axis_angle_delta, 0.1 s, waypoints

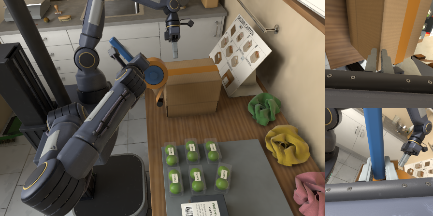R 295 -22 1210, 1 96 -28, 81 16 57, 22. L 479 187 1087, 0 -60 -80, -1 -80 60, 9. Base. Camera 351 -725 1657, 4 71 -71, 99 -10 -5

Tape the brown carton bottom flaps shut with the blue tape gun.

right position: 4.8 -6.4 -1.2; rotation: -0.91 0.32 -0.26 13.6; gripper: 0.0
left position: 2.2 2.4 -1.9; rotation: -0.96 -0.25 -0.11 16.6; gripper: 2.0
base: 0.0 0.0 0.0
